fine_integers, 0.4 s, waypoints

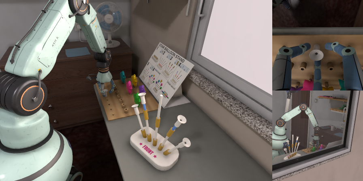R 440 148 38, 0 0 -100, 87 49 0, 42, tips 0 -29 147, 26 15 146, -25 14 146. Base. Camera -148 -546 652, 66 51 -56, 62 -78 3
44022,14767,3768,15883,27086,55,4192,0,-2881,14662,2554,1455,14635,-2482,1438,14627,0,0,0

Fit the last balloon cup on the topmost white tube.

44020,14765,3520,15878,27073,80,3338,0,-2381,14662,2154,1255,14636,-2082,1238,14627,-8,-2,-1
